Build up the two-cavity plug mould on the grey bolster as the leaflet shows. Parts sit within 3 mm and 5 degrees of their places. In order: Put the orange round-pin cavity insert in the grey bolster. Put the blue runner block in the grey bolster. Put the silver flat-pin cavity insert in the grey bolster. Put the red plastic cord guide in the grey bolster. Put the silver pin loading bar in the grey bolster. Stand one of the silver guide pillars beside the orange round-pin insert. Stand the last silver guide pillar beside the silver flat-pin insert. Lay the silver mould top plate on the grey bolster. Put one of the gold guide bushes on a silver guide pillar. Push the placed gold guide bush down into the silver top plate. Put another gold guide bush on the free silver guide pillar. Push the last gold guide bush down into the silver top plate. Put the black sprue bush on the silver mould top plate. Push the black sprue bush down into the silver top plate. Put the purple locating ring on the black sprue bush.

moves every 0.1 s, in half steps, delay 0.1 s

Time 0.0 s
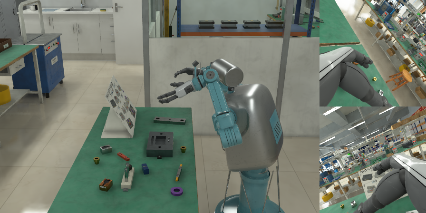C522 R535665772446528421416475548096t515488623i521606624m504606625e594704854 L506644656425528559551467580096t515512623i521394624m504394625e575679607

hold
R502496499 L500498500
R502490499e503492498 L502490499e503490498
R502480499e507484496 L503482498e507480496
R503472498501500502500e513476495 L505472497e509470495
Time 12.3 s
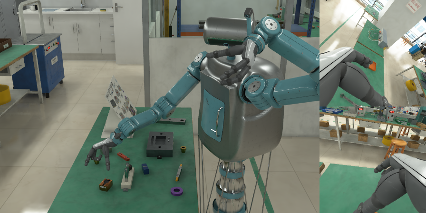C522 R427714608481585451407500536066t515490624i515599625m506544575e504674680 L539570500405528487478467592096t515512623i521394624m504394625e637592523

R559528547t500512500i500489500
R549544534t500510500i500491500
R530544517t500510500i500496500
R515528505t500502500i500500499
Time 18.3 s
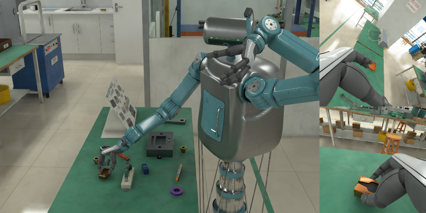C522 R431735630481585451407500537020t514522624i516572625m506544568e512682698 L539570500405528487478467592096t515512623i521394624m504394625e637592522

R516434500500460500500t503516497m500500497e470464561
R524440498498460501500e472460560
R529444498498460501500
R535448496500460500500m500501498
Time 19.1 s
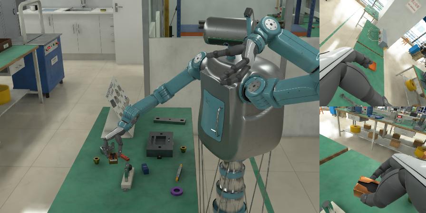C522 R442714629507585448401499485021t514522624i516571625m506545563e503668719 L539570500405528487478467592096t515512623i521394624m504394625e637591522

R552468494500460500500
R554472494499460498500
R553474493497460499500
R553478493500460500500
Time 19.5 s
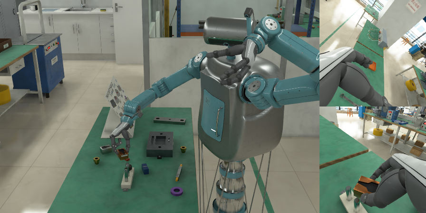C522 R454707628524585453411500455021t514522624i516571625m506545563e501662725 L539570500405528487478467592096t515512623i521394624m504394625e637591522

R558482492500460500500
R558484492500460500500t504517496
R558486492499460498500
R560488491499460498500
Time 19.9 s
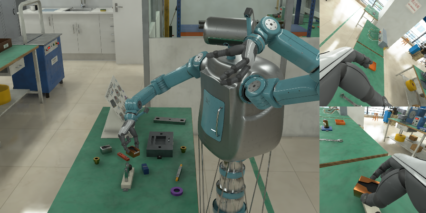C522 R467704626536585462428499431021t515522624i516571625m506545563e500659726 L539570500405528487478467592096t515512623i521394624m504394625e637591522

R560492491500460500500
R560494491500460500500
R560496491500460500500
R560500491500460500500
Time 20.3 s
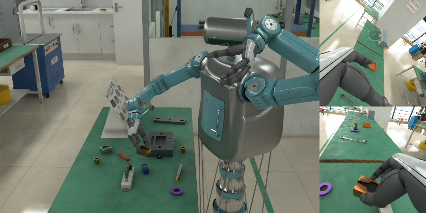C522 R479702625545585473450499413021t516522624i516571625m506545563e499659725 L539570500405528487478467592096t515512623i521394624m504394625e637591522

R560504489500460500500
R559506490502460499500e490506474
R560510491502462499500e490506471
R558514492500462500500e494510469
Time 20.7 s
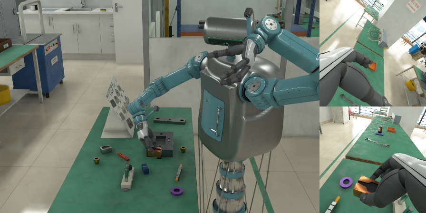C522 R492703623551585488477499403021t516522624i516571625m506545563e497660720 L539570500405528487478467592096t515512623i521394624m504394625e637591522

R557518491499460498500e496514465
R554526490499460498500
R550532490500460500500
R542542492500462500500
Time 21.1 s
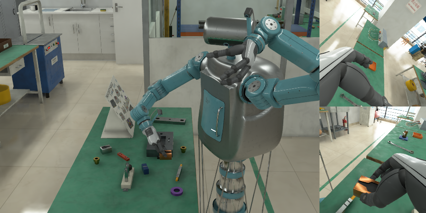C522 R504708622553585502506499400021t516522624i516571625m506545563e496663713 L539570500405528487478467592096t515512623i521394624m504394625e637591522

R529548495502462499500
R516540496500470500500
R505520497500484500500
hold
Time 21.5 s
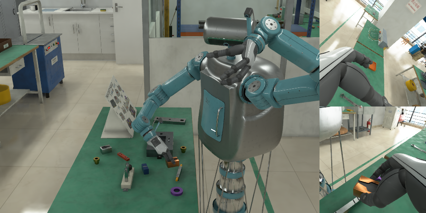C522 R511716621551585515530500405021t516522624i516571625m506545563e497667703 L539570500405528487478467592096t515512623i521394624m504394625e637591522

hold
hold
B500499499
B500493494
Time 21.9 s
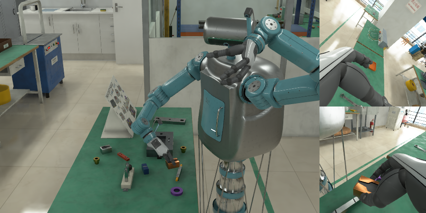C522 R511718621550585517534499406021t516522624i515571625m506545563e497667702 L539570500405528487478467592096t515512623i521394624m504394625e637591522

B501482484
B501469472
B501457461
B501448453
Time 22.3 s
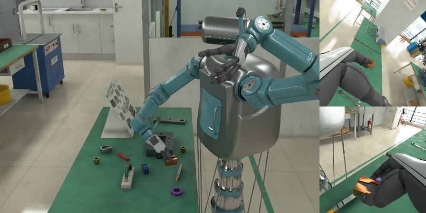C522 R508718631551585515529500404021t516522624i515571625m506545563e497667712 L531570508404528492482467593096t515512623i521394624m504394625e629592527

B501441447
B501438444
R501496502 B501437443
B500440445
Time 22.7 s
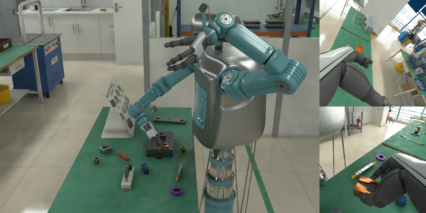C522 R499718667552585507514500401021t516522624i515571625m506545563e501667749 L503570543404528506496467594096t515512623i521394624m504394625e603591545

Rt501517496 B500445449
B501452456
B501462466
B501474476
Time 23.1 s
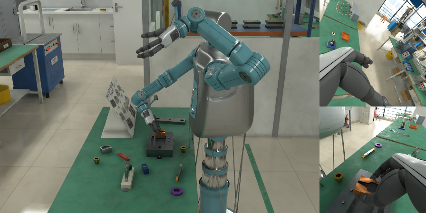C522 R497718704553585498498499400021t515522624i515571625m506545563e512667784 L481570581406528521511467594096t515512623i521394624m504394625e580591567

B500487488
hold
hold
hold
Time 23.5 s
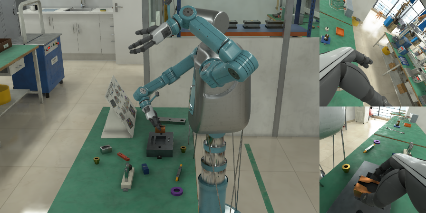C522 R497718715553585496494499400021t515522624i515571625m506545563e516667794 L476570593407528525515467593096t515512623i521394624m504394625e574591574

hold
hold
hold
hold
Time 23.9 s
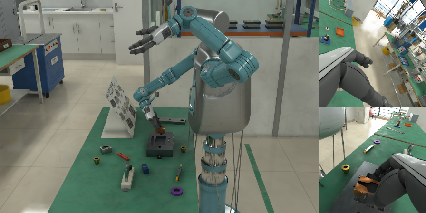C522 R497718714553585496494499400021t515522624i515571625m506545563e516667794 L476570592407528525515467593096t515512623i521394624m504394625e574592574

hold
hold
R502514492503502501500
R504530486506504503500
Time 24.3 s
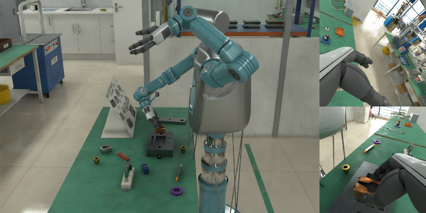C522 R497718714553585496494499400021t515522624i515571625m506545563e516667794 L476570592407528525515467593096t515512623i521394624m504394625e574591574

R505528488
R500514496
Rt504517496
hold
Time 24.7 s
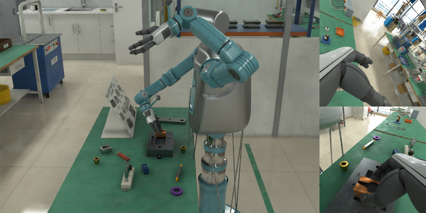C522 R498723712552586498492502400021t515522624i515571625m506545563e516669792 L476570592407528525515467593096t515512623i521394624m504394625e574591574

hold
R500504500
R500510500500498500500
R502514499
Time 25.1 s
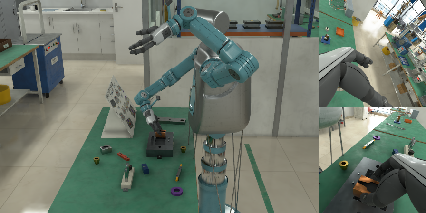C522 R498724712552586498492502400021t516522624i515571625m506545563e516669792 L476570592407528525515467593096t515512623i521394624m504394625e574591574

R499514498
R500514500
R499514503
R503514505
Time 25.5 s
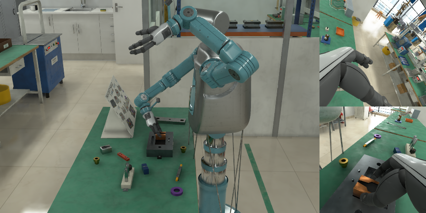C522 R498727712552586498493502400021t516522624i515571625m506545563e516671790 L476570592407528525515467593096t515512623i521394624m504394625e574591574

R505512504
R505512504
R506512503
hold
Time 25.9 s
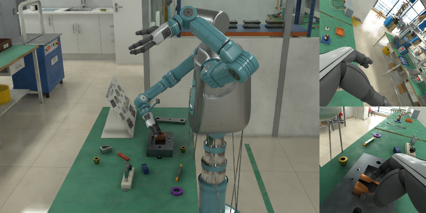C522 R497728712552586498493502400021t516522624i516571625m506545563e517671790 L476570592407528525515467593096t515512623i521394624m504394625e574591574

hold
hold
R505494501
R505482501
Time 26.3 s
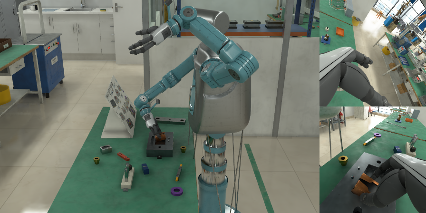C522 R497729712552586498493502400021t516522624i516571625m506545563e517671790 L476570592407528525515467593096t515512623i521394624m504394625e574592574

R504472502
R501470502
R498478501
hold
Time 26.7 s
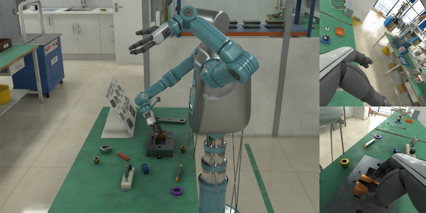C522 R498725713552586498493502400021t516522624i516571625m506545563e517670791 L476570592407528525515467593096t515512623i521394624m504394625e574591574

hold
hold
R501496497500500509500t501516496
R502494496500498521500
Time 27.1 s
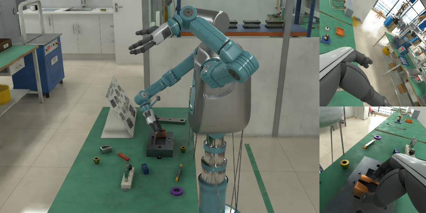C522 R498724713552586498493502400021t516522624i515571625m506545563e516670792 L476570592407528525515467593096t515512623i521394624m504394625e574591574

R504494495500498528500
R504494495499500526500
R503496498500500516500
R500500500
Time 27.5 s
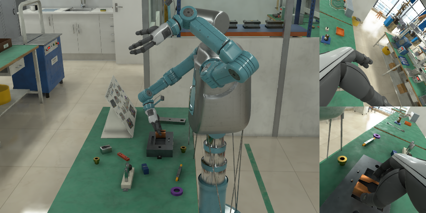C522 R498724712537593499493501400021t515522624i516571625m506545563e518669796 L476570592407528525515467593096t515512623i521394624m504394625e574591574

R500504500
R500508500
R500512500
R500514500
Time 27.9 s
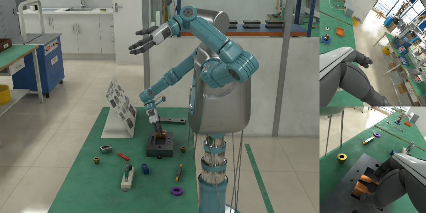C522 R498725712534594499494501400021t515522624i516571625m506545563e519669796 L476570592407528525515467593096t515512623i521394624m504394625e574591574

R500514500
R499514503
R499510503
R499506503
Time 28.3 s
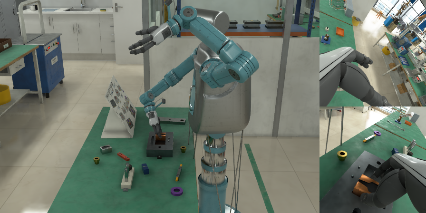C522 R498728712534594499494501400021t515522624i516571625m506545563e520671795 L476570592407528525515467593096t515512623i521394624m504394625e574591574

R501504502
R500502500
R500500500
hold
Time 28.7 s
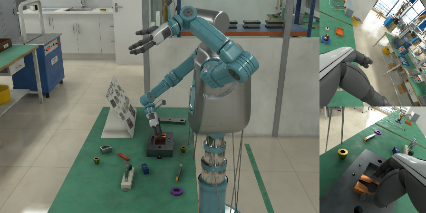C522 R498730712534594499494501400021t516522624i516571625m506545563e520671795 L476570592407528525515467593096t515512623i521394624m504394625e574591574

hold
Lm500501500
Li498500500m500515500
Li496500500m500547485
Li495500500m501555465
Lm502541453
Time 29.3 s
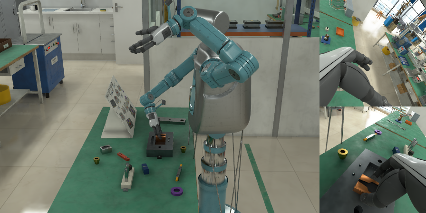C522 R498730712534594499494501400021t516522624i516571625m506545563e520671795 L476570592407528525515467593092t515512623i519394624m504415623e574591574

Li498500500m502517465
hold
Lm501501494
hold
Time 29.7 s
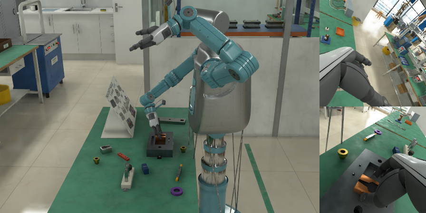C522 R498730713534594499494501400021t516522624i516571625m506545563e520671795 L476570592407528525515467593072t515512623i516395624m506456576e574591574

R500502500t501508499i501492499 Lm500500499
R500504500t500499500i500499500
Ri500501500
R501504502t499498500i500501500
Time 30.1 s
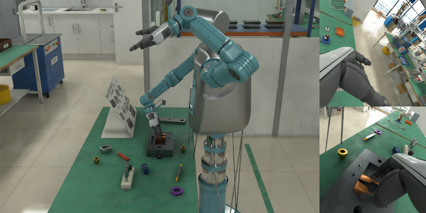C522 R498730712534594499494501400022t516522624i515573625m506545563e520671795 L476570592407528525515467593072t515512623i516394624m506456574e574591574

R501502502t499498500i500502500
R501498502t499497500i500502500
R499490503t499491500i500507500m500499504e495490507
R497476502i500506500m500498507
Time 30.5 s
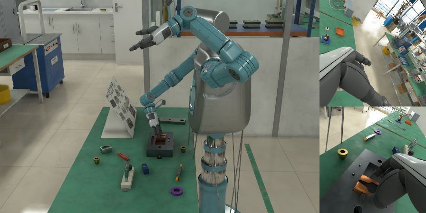C522 R498730712534594499494501400026t516519624i515575626m506545563e520671795 L476570592407528525515467593072t515512623i516394624m506456574e574592574

R495458515t500495500i500504500m500498507
R492444539t500499500m500500506
R489446569m500501504
R490460591m500501503
